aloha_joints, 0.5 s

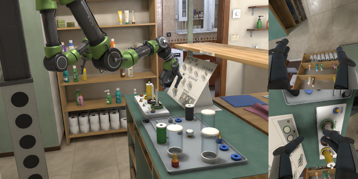R joints -18 21 81 -22 -71 -142, 626 -77 1015, -4 2 -100, -95 30 5, 50, tips 0 -34 145, 12 33 146, -12 33 146. L joints 32 -6 120 -41 -113 -83, 344 462 1051, 17 10 -98, -78 62 -7, 126, tips 0 75 145, 12 -74 147, -12 -74 147. Torso joints 806. Base. Camera -96 -1131 1345, 42 87 -26, 90 -44 -5
[0.556, -0.096, 2.086, -0.708, -1.967, -1.442, 1.00, 0.000, 0.075, 0.145, 0.012, -0.074, 0.147, -0.012, -0.074, 0.147, -0.319, 0.365, 1.407, -0.382, -1.240, -2.486, 0.40, 0.000, -0.034, 0.145, 0.012, 0.033, 0.146, -0.012, 0.033, 0.146, 0.806, 0.000, 0.000, 0.000]

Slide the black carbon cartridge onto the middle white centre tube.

[0.556, -0.096, 2.086, -0.709, -1.967, -1.442, 1.00, 0.000, 0.075, 0.145, 0.012, -0.074, 0.147, -0.012, -0.074, 0.147, -0.061, 0.309, 1.403, -0.253, -1.103, -2.719, 0.40, 0.000, -0.034, 0.145, 0.012, 0.034, 0.146, -0.012, 0.034, 0.146, 0.806, 0.000, 0.000, 0.000]
